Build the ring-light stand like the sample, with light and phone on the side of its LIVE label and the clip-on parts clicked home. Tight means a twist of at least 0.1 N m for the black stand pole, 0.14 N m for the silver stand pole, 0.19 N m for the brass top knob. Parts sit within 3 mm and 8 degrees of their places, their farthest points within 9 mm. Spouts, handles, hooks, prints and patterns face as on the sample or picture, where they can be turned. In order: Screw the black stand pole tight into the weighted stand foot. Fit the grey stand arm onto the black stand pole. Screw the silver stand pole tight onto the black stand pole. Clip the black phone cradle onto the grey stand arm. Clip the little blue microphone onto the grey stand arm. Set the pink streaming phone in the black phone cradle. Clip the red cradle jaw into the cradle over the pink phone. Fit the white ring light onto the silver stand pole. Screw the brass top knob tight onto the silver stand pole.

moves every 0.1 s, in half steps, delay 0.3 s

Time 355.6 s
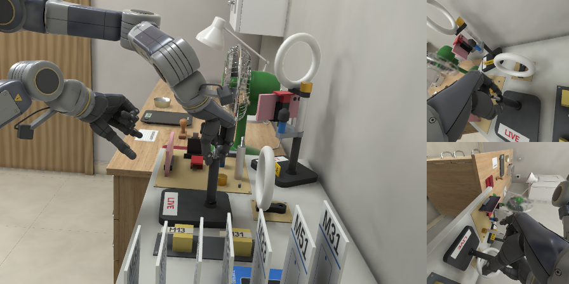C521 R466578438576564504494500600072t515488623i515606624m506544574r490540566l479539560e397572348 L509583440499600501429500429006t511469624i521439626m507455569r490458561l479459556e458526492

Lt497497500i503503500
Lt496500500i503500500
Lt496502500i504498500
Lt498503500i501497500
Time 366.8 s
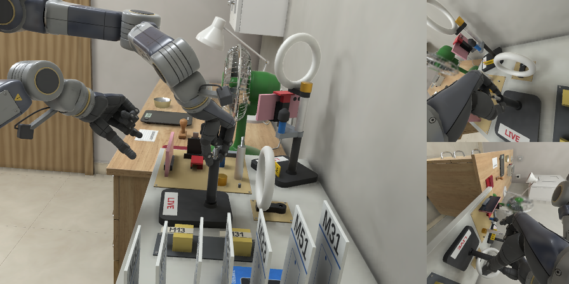C521 R466578438576564504494500600072t515488623i515606624m506544574r490540566l479539560e397572348 L509583440499600501429500429007t516469624i515438626m507455569r490458562l479459556e458527492

Lt499482495i503518493
Lt500481496i502518494
Lt501480496i502518494
hold
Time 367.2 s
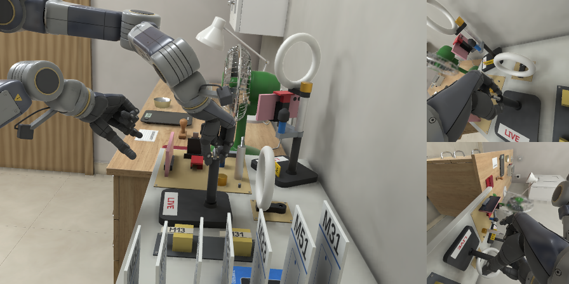C521 R466578438576564504494500600072t515488623i515606624m506544574r490540566l479539560e397572348 L509583440499600501429500429007t510469624i519439626m507455569r490458562l479459556e458527492

Lt504481496i498518494
Lt497499500i503502500
Lt496502500i505499500
Li504497500
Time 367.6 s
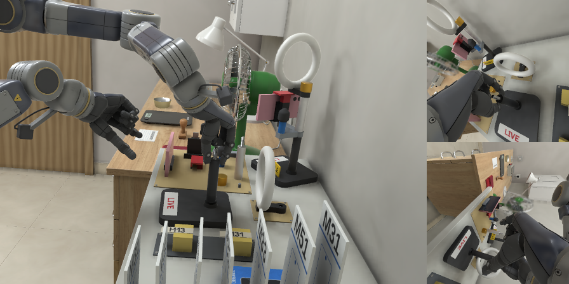C521 R466578438576564504494500600072t515488623i515606624m506544574r490540566l479539560e397572348 L509583440499600501429500430001t504464624i526443626m507455569r490458562l479459556e458527492

Lt501505500i499495500
Lt508507500i492493500
Lt513507500i487493500
Lt513505500i488496500
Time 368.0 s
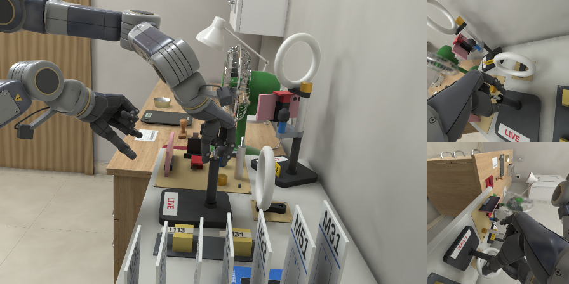C521 R466578438576564504494500600072t515488623i515606624m506544574r490540566l479539560e397572348 L509583440499600501429500429004t501467624i530440626m507455569r490458562l479459556e458527492

Lt508498499i493503499
Lt504489497i499512497
Lt502482496i502518496
Lt497484496i502517495
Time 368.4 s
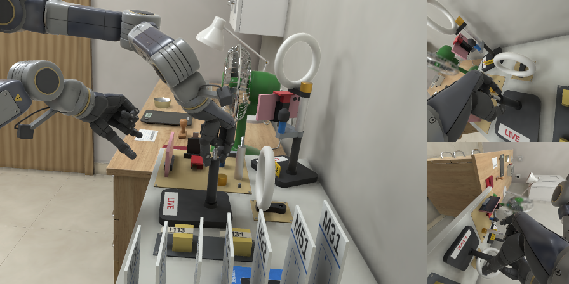C521 R466578438576564504494500600072t515488623i515606624m506544574r490540566l479539560e397572348 L509583440499600501429500429013t516473624i516435626m507455569r490458562l479459556e458527492

Lt497484496i503517495
hold
Lt498483495i504517494
Lt499482495
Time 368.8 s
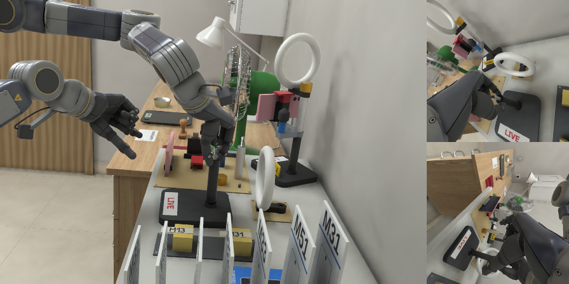C521 R466578438576564504494500600072t515488623i515606624m506544574r490540566l479539560e397572348 L509583440499600501429500429007t515469624i516438626m507455569r490458562l479459556e458527492

Lt500481496i503518494
Lt501481496
Lt502480496i500518494
Li498518494
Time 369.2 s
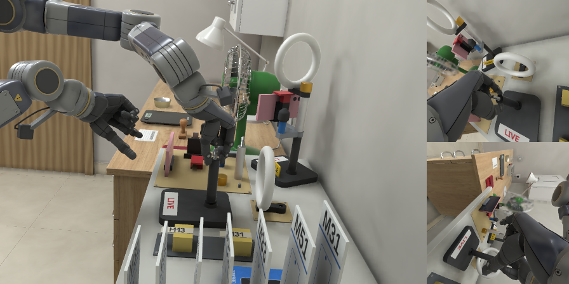C521 R466578438576564504494500600072t515488623i515606624m506544574r490540566l479539560e397572348 L509583440499600501429500429006t509468624i521439626m507455569r490458562l479459556e458527492

Lt497498500i503503500
Lt496501500i504499500
Lt496502500i504497500
Lt499503500i501496500
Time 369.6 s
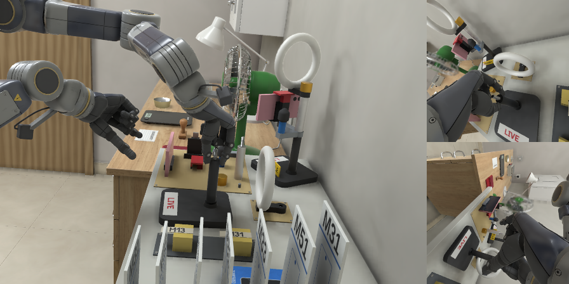C521 R466578438576564504494500600072t515488623i515606624m506544574r490540566l479539560e397572348 L509583440499600501429500430000t503464624i528444626m507455569r490458562l479459556e458527492

Lt506506500i495493500
Lt512508500i488493500
Lt514506500i486495500
Lt510501499i491500499
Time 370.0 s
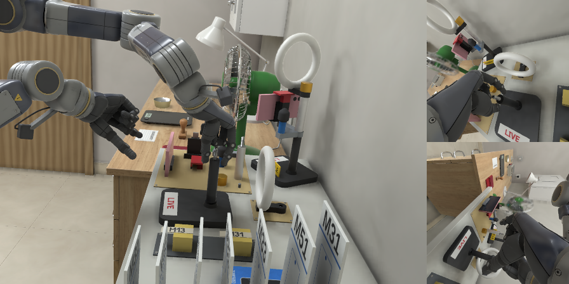C521 R466578438576564504494500600072t515488623i515606624m506544574r490540566l479539560e397572348 L509583440499600501429500429006t502468624i529439626m507455569r490458562l479459556e458527492

Lt505492498i497508498
Lt502484496i501516496
Lt501483496i502518496
Lt498484496i503517495
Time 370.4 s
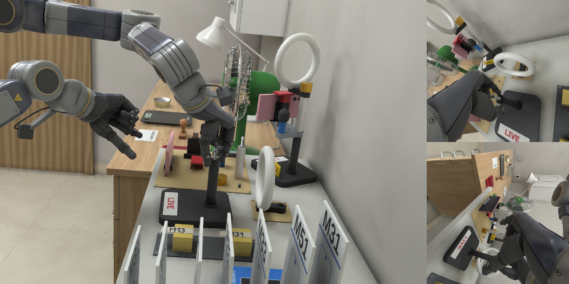C521 R466578438576564504494500600072t515488623i515606624m506544574r490540566l479539560e397572348 L509583440499600501429500429010t516471623i516436625m507455569r490458562l479459556e458527492

L497500501t497484496
Lt497483495i504517494
Lt498482495
Lt499481495i503518494
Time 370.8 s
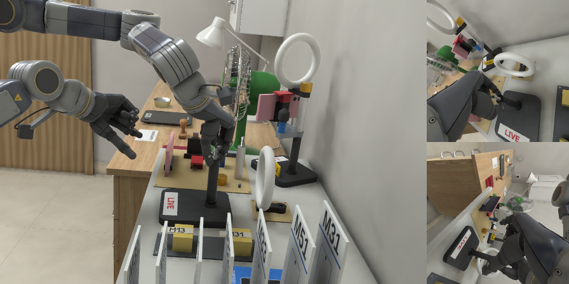C521 R466578438576564504494500600072t515488623i515606624m506544574r490540566l479539560e397572348 L509583440499600501429500429007t514469624i516438626m507455569r490458562l479459556e458527492

Lt501481496i502518494
Lt502481496i501518494
Lt503481496i499518494
Lt505481496
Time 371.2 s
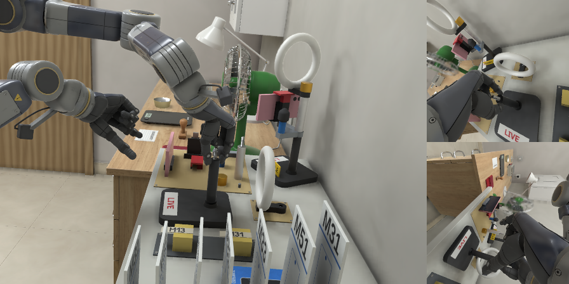C521 R466578438576564504494500600072t515488623i515606624m506544574r490540566l479539560e397572348 L509583440499600501429500429005t508467624i522440626m507455569r490458562l479459556e458527492

Lt497499500i504501500
Lt495502500i505498500
Lt497503500i504497500
Lt502506500i498494500
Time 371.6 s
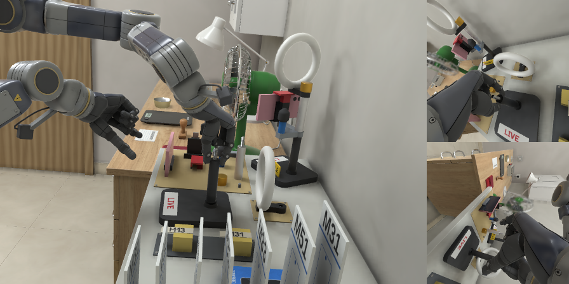C521 R466578438576564504494500600072t515488623i515606624m506544574r490540566l479539560e397572348 L509583440499600501429500430000t503464624i527443626m507455569r490458562l479459556e458527492

Lt510508500i491493500
Lt514507500i486494500
Lt512503500i488498500
Lt507495499i494505499
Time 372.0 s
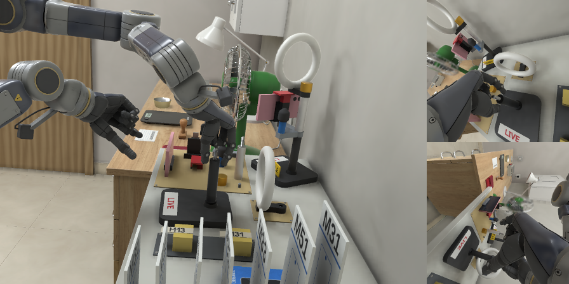C521 R466578438576564504494500600072t515488623i515606624m506544574r490540566l479539560e397572348 L509584440499600501429500429009t505470624i526437626m507455569r490458562l479459556e458527492

Lt503487497i500513497
Lt502482496i503518495
Lt498484496i503517495
hold
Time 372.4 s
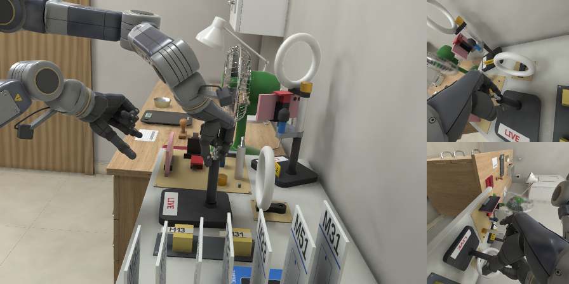C521 R466578438576564504494500600072t515488623i515606624m506544574r490540566l479539560e397572348 L509584440499600501429500429009t516470624i515437625m507455569r490458562l479459556e458527492

Lt497484495i503517494
Lt498483495
Lt499482495i504518494
Lt500481496
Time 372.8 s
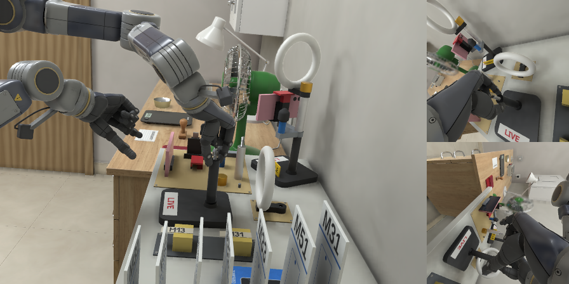C521 R466578438576564504494500600072t515488623i515606624m506544574r490540566l479539560e397572348 L509583440499600501429500429007t513469624i516438626m507455569r490458562l479459556e458527492

Lt501480496i502518494
Li500518494
Lt505481496
Lt497498500i503502500
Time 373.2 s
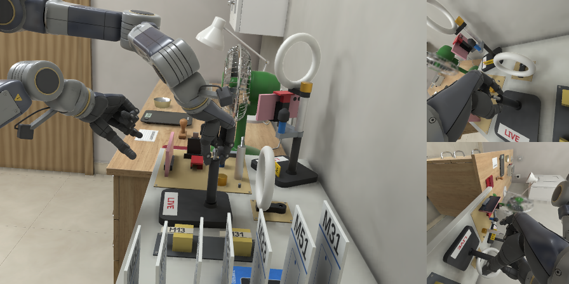C521 R466578438576564504494500600072t515488623i515606624m506544574r490540566l479539560e397572348 L509583440499600501429500429004t507467624i523440626m507455569r490458562l479459556e458527492

Lt496502500i504499500
Li504498500
Lt500504500i500496500
Lt507507500i494493500
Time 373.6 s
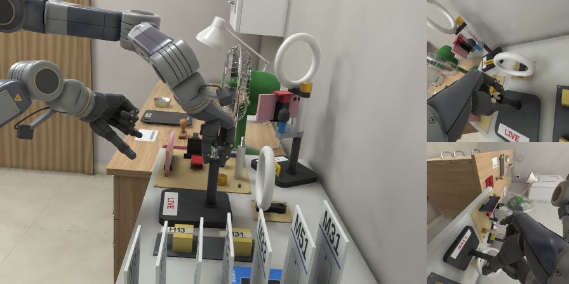C521 R466578438576564504494500600072t515488623i515606624m506544574r490540566l479539560e397572348 L509583440499600501429500429001t502465624i529442626m507455569r490458562l479459556e458527492

Lt513508500i488493500
Lt514506500i487495500
Lt509499499i491501499
Lt504490498i497510498
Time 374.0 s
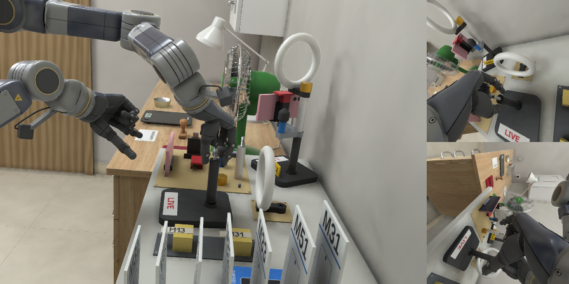C521 R466578438576564504494500600072t515488623i515606624m506544574r490540566l479539560e397572348 L509583440499600501429500429011t508471624i524436626m507455569r490458562l479459556e458527492

Lt501483496i501517496
Lt498483496i503518495
Lt497484496
hold
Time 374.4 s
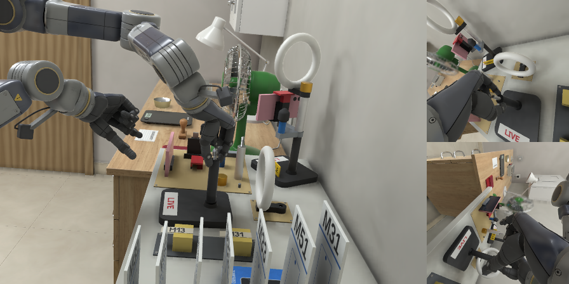C521 R466578438576564504494500600072t515488623i515606624m506544574r490540566l479539560e397572348 L509583440499600501429500429008t516470624i515438625m507455569r490458562l479459556e458527492

L497500501t498483495i503517494
Lt499482495i504517494
Lt500481495i504518494
Lt501481496
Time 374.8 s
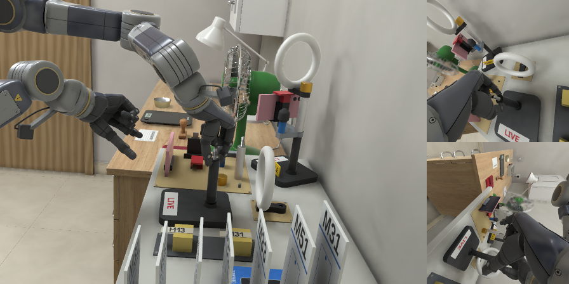C521 R466578438576564504494500600072t515488623i515606624m506544574r490540566l479539560e397572348 L509583440499600501429500429007t512469624i517438626m507455569r490458562l479459556e458527492

Lt503481496i500518494
Lt504481496i499518494
Lt497497500i503503500
Lt496500500i503500500
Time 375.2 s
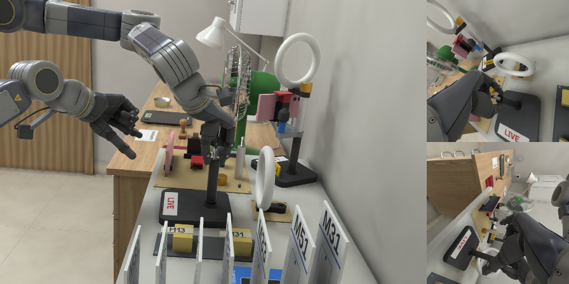C521 R466578438576564504494500600072t515488623i515606624m506544574r490540566l479539560e397572348 L509583440499600501429500429003t506466624i524441626m507455569r490458562l479459556e458527492

Lt496502500i504498500
Lt498503500i502497500
Lt504506500i496494500
Lt511508500i490493500
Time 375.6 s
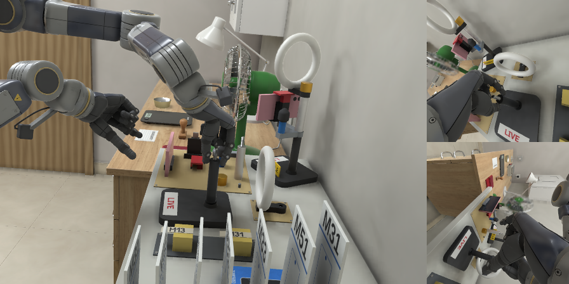C521 R466578438576564504494500600072t515488623i515606624m506544574r490540566l479539560e397572348 L509584440499600501429500429002t501465624i529442626m507455569r490458562l479459556e458527492

Lt515506500i487494500
Lt512502500i490498500
Lt506494498i495506498
Lt502486497i500515497
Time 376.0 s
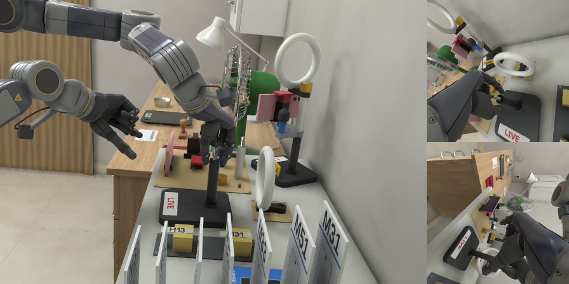C521 R466578438576564504494500600072t515488623i515606624m506544574r490540566l479539560e397572348 L509584440499600501429500429013t511473624i521435626m507455569r490458562l479459556e458527492

Lt501482495i502518495
Lt497484496i503517495
hold
Lt497483495i503517494
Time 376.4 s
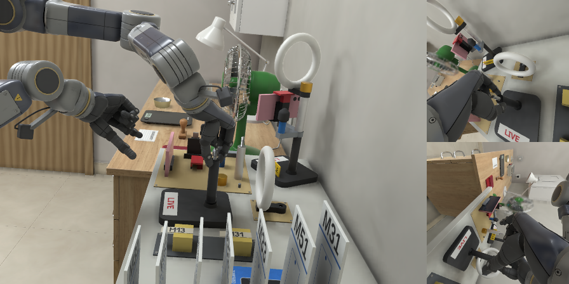C521 R466578438576564504494500600072t515488623i515606624m506544574r490540566l479539560e397572348 L509584440499600501429500429008t516470624i515438626m507455569r490458562l479459556e458527492

Lt498482495i503517494
Li504518494
Lt499481496
Lt501481496i501518494
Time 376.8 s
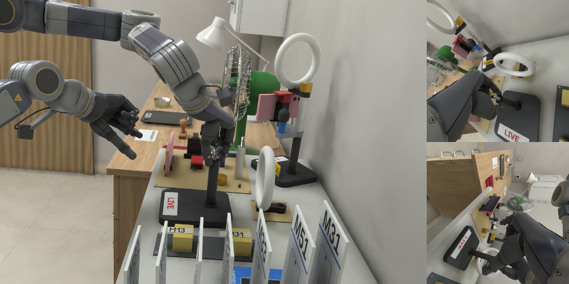C521 R466578438576564504494500600072t515488623i515606624m506544574r490540566l479539560e397572348 L509584440499600501429500429007t512469624i517438626m507455569r490458562l479459556e458527492

Lt503481496i499518494
Lt505481496
Lt497498500i503502500
Lt495502500i504498500
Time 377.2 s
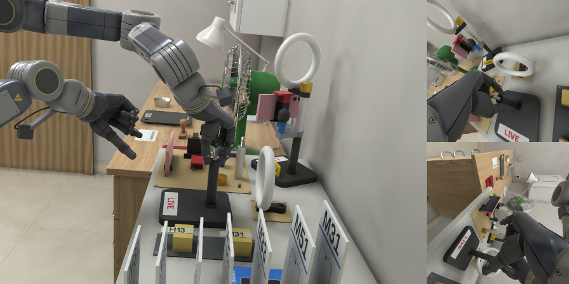C521 R466578438576564504494500600072t515488623i515606624m506544574r490540566l479539560e397572348 L509583440499600501429500429002t505466624i525442626m507455569r490458562l479459556e458527492

hold
Lt501505500i499495500
Lt509507500i493493500
Lt514507500i487493500
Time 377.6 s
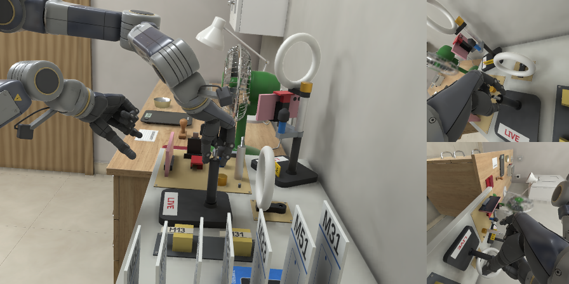C521 R466578438576564504494500600072t515488623i515606624m506544574r490540566l479539560e397572348 L509584440499600501429500429002t500466624i530442626m507455569r490458562l479459556e458527492

Lt513505500i487495500
Lt508498499i493503499
Lt504489497i499512497
Lt501482496i502518496
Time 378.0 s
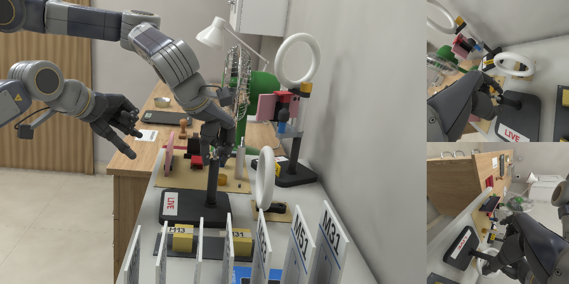C521 R466578438576564504494500600072t515488623i515606624m506544574r490540566l479539560e397572348 L509584440499600501429500429013t513473624i518434626m507455569r490458562l479459556e458527492

Lt498484496i503517495
Lt497484496i503517495
hold
Lt498483495i503517494
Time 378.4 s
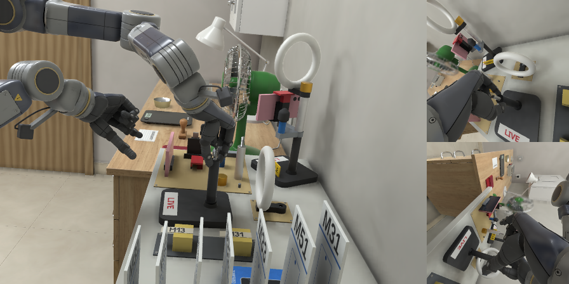C521 R466578438576564504494500600072t515488623i515606624m506544574r490540566l479539560e397572348 L509584440499600501429500429008t516470624i516438626m507455569r490458562l479459556e458527492

L497500501t499482495i504518494
Lt499481496
Lt501480496i502518494
Li500518494
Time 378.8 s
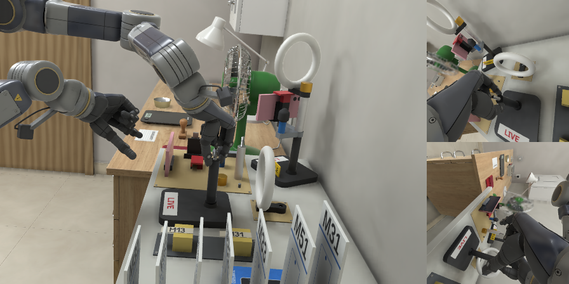C521 R466578438576564504494500600072t515488623i515606624m506544574r490540566l479539560e397572348 L509583440499600501429500429007t511469624i519439626m507455569r490458562l479459556e458527492

Lt505481496
Lt498498500i502502500
Lt497501500i503499500
Lt496502500i504497500
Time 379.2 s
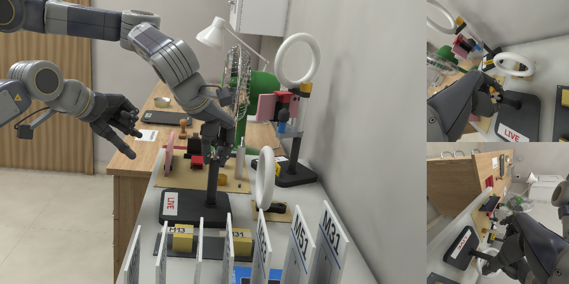C521 R466578438576564504494500600072t515488623i515606624m506544574r490540566l479539560e397572348 L509583440499600501429500429000t504464624i527444625m507455569r490458562l479459556e458527492

Lt499504500i501496500
Lt505507500i495493500
Lt512508500i488493500
Lt514506500i486495500
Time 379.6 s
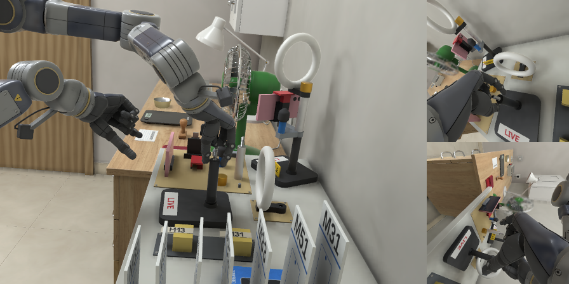C521 R466578438576564504494500600072t515488623i515606624m506544574r490540566l479539560e397572348 L509584440499600501429500429003t500466624i531441626m507455569r490458562l479459556e458527492

Lt511501500i491500500
Lt506492498i497508498
Lt502484496i501516496
Lt501482495i502518495
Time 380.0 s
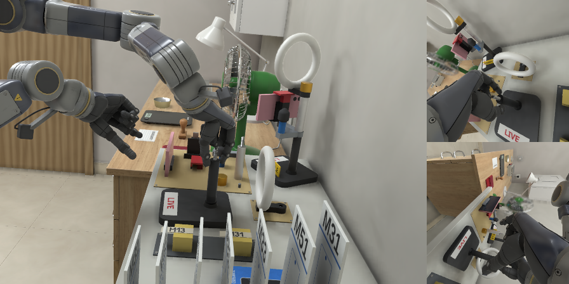C521 R466578438576564504494500600072t515488623i515606624m506544574r490540566l479539560e397572348 L509584440499600501429500429014t515474624i516434626m507455569r490458562l479459556e458527492

Lt497484496
Lt497484496i503517495
Lt497483495i504517494
Lt498482495
Lt498481495i504518494
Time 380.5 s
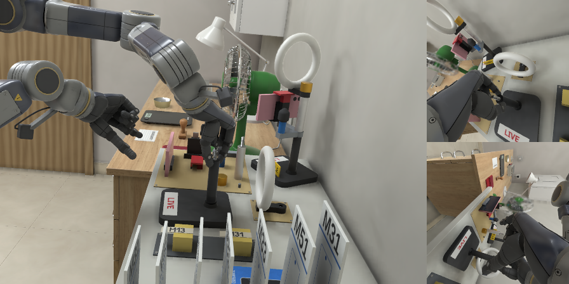C521 R466578438576564504494500600072t515488623i515606624m506544574r490540566l479539560e397572348 L509584440499600501429500429008t515470624i515438626m507455569r490458562l479459556e458527492

Li503518494
Lt501480496
Li498518494
Lt505481496
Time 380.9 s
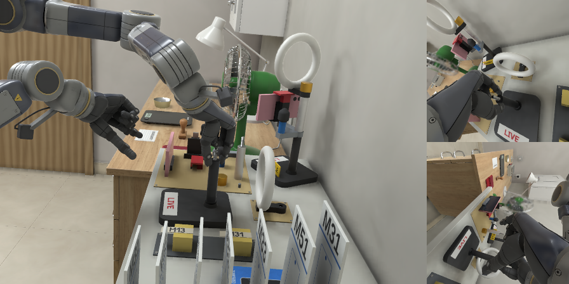C521 R466578438576564504494500600072t515488623i515606624m506544574r490540566l479539560e397572348 L509584440499600501429500429006t510468624i522440626m507455569r490458562l479459556e458527492

Lt496499500i503501500
Lt495501500i506499500
Lt496502500i504498500
Lt502505500i498495500
